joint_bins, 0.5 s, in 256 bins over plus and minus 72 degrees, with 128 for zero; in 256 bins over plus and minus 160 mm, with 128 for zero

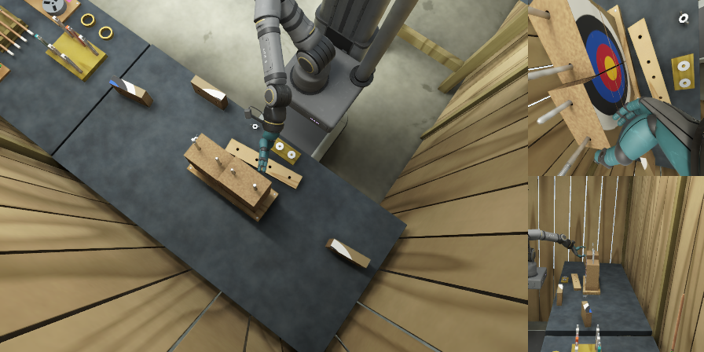R joints 95 49 117 136 -78 29 -138, 480 87 262, 89 45 0, 1 -2 -100, 54, tips 13 7 105, 18 74 106, 3 72 106. Torso joints 495. Base. Camera 665 227 1296, -16 -11 -98, -60 80 0

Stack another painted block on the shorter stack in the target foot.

151 148 130 123 149 136 140 172 128 128 128 128 127 128 128 128 128 128 128 128 128
